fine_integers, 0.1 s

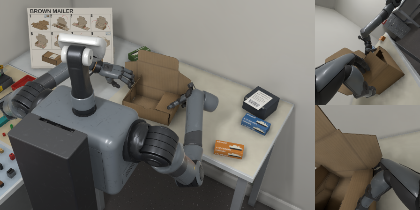R 625 -49 858, -19 82 -54, 96 3 -28, 77, tips 17 -24 116, 28 96 126, 6 44 75, -13 40 67. L 577 179 906, 38 -33 -86, -10 91 -40, 50, tips 16 -13 123, 26 -77 124, 6 -81 124, -16 -81 121. Base. Camera -616 -522 2035, 68 30 -67, 43 -90 2
62543,-4910,85787,-16461,-14614,-5735,7696,1674,-2365,11575,2801,9564,12584,560,4397,7476,-1310,4019,6666,57709,17891,90559,-2537,27140,-5363,4978,1632,-1265,12347,2631,-7707,12401,560,-8079,12398,-1567,-8125,12069,0,0,0

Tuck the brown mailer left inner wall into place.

62542,-5134,84815,-16372,-14910,-5876,6170,122,-1583,11680,2742,9325,12622,560,4450,7477,-1302,3967,6614,58498,15467,88882,-2592,27108,-5506,5144,1643,-1266,12349,2651,-8080,12440,560,-8099,12393,-1560,-8144,12071,0,0,1
